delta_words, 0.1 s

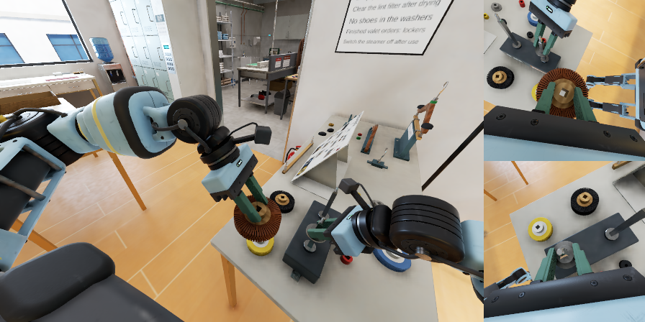R 197 390 230, -33 82 47, 81 -2 59, 31. L 33 273 208, 52 82 -24, -41 0 -91, 35. Base. Camera 1323, 0 60 80, 100 0 0

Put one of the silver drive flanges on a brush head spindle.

R down 38 tipaway 0 close 11 L right 0 close 11
